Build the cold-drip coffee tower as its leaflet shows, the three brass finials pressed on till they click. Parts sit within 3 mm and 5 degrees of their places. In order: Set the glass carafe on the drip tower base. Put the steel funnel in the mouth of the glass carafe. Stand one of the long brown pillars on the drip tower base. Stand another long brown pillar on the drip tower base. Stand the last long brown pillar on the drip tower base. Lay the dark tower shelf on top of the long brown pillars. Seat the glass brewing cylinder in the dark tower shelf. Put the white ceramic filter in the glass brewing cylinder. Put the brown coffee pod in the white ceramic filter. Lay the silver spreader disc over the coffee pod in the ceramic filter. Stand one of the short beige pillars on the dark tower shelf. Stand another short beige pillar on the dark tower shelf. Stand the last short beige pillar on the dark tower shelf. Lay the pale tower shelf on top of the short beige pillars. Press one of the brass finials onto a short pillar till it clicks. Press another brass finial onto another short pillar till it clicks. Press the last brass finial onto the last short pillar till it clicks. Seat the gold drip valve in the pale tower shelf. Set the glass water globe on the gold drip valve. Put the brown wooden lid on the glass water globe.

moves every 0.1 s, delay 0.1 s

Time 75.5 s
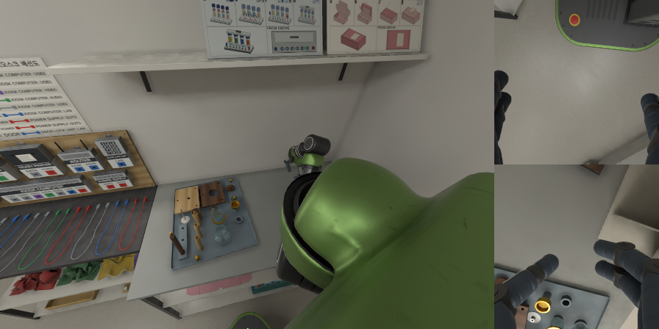C541 R556643396505599512562506422035t500473645i512525646m488526646e546651319 L457718195491599509572513431126t500575645i512426647m488426647e507630146 E453541

R433500476504486501500
R433500474503487501500
R433500473502487502500
R434500471501487502500
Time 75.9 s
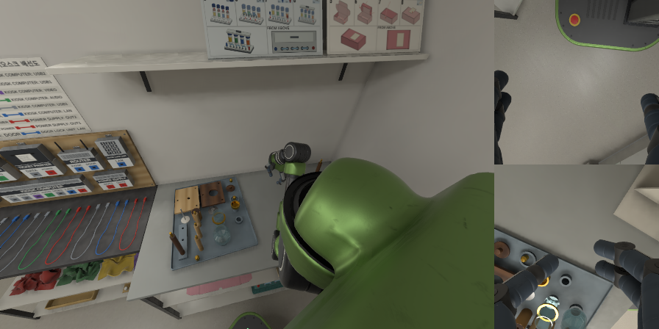C541 R533643388502599517574510433035t500473645i512525646m488526646e537655311 L457718195491599509572513431126t500575645i512426647m488426647e507630146 E453541

R435500471501487502500
R436500470500487502500
R437500469500486502500
R437499467499486502500
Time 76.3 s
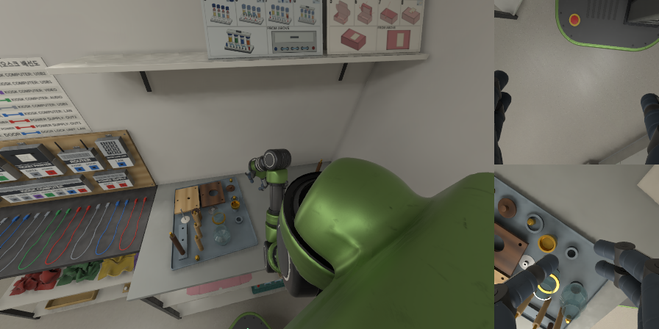C541 R510643378498598518583512446035t500473645i512525646m488526646e530658305 L457718195491599509572513431126t500575645i512426647m488426647e507630146 E453541

R438500466498486502500
R438500465498487501500
R439500464497487501500
R439500463497487501500
